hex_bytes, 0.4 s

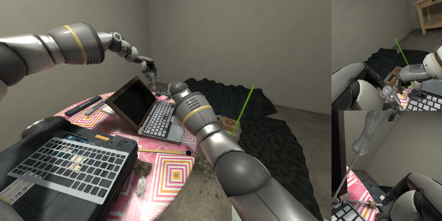R 19 320 543, -12 90 41, 4 -41 91, 7, tips 13 25 105, 13 53 106, 6 37 62, -8 34 55, -18 33 50. L -64 202 520, 29 94 -16, -77 13 -63, 7, tips 14 -25 104, 13 -51 105, 5 -38 52, -9 -36 47, -18 -35 43. Camera 387, 0 61 79, 100 0 0

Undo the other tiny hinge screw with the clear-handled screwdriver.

7FF800800800800800E9A8008008008008008008008008008008008008008008008047FA8016D282CB8BFFF800800800800800800800800800800800800800800800
